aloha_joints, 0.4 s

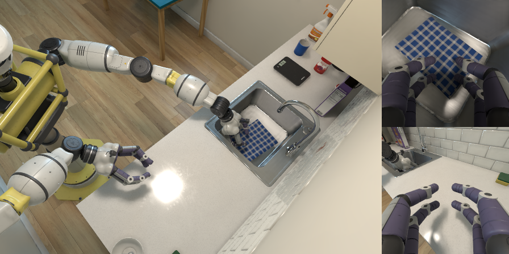R joints 129 31 -120 133 -140 70 20, 736 -110 1028, 89 15 -42, 17 -99 0, 37, tips 29 -31 234, 29 31 234, -29 31 234, -29 -31 234. L joints 94 8 -114 22 103 -51 108, 1189 332 802, 57 1 -82, 3 -100 0, 57, tips 29 41 235, 29 -42 235, -29 -41 234, -29 41 235. Torso joints 480. Camera 961 -421 2160, -6 47 -88, 96 28 8
[1.634, 0.142, -1.984, 0.389, 1.793, -0.887, 1.887, 0.28, 0.029, 0.041, 0.235, 0.029, -0.042, 0.235, -0.029, -0.041, 0.234, -0.029, 0.041, 0.235, 2.255, 0.536, -2.088, 2.317, -2.448, 1.214, 0.354, 0.18, 0.029, -0.031, 0.234, 0.029, 0.031, 0.234, -0.029, 0.031, 0.234, -0.029, -0.031, 0.234, 0.480]

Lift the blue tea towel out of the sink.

[1.629, 0.141, -1.983, 0.387, 1.789, -0.883, 1.889, 0.28, 0.029, 0.042, 0.235, 0.029, -0.042, 0.235, -0.029, -0.042, 0.235, -0.029, 0.041, 0.235, 2.255, 0.536, -2.088, 2.317, -2.448, 1.214, 0.354, 0.18, 0.029, -0.031, 0.234, 0.029, 0.031, 0.234, -0.029, 0.031, 0.234, -0.029, -0.031, 0.234, 0.480]
